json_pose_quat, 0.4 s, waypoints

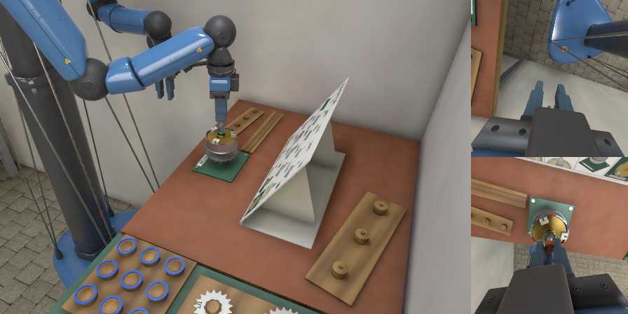R 455 5 170, 0 0 -100, 27 -96 0, 18. L 216 144 115, 0 0 -100, -100 -4 0, 24. Base. Camera 752 -804 704, -24 75 -62, 95 31 1
{"right": {"position": [0.455, 0.005, 0.170], "rotation": [0.001, 0.991, 0.135, 0.001], "gripper": 0.018}, "left": {"position": [0.216, 0.144, 0.115], "rotation": [0.002, 0.720, -0.694, 0.000], "gripper": 0.024}, "base": [0.000, 0.000, 0.000]}

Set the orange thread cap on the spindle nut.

{"right": {"position": [0.456, 0.005, 0.160], "gripper": 0.000}}
